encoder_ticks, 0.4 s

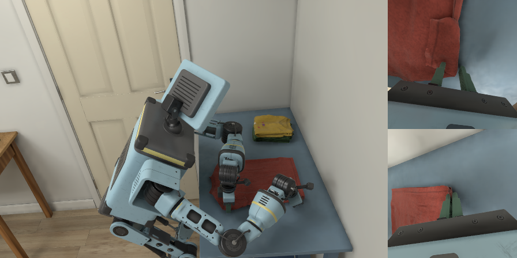R joints 90 31 -50 91 57 -75 40, 656 -138 23, 44 36 -82, 16 -93 -32, 2. L joints 114 -13 -87 91 84 -97 103, 341 -150 19, -5 4 -100, -1 -100 -4, 33. Torso joints 319. Base. Camera 315 -1152 1157, -7 82 -57, 99 0 -11
3070,2401,1475,3088,2698,1197,2507,2,3340,1897,1060,3078,3007,943,3218,33,319,0,0,2048

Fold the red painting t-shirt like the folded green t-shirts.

3071,2401,1475,3088,2697,1197,2507,0,3334,1901,1054,3081,3002,948,3218,33,319,0,0,2048
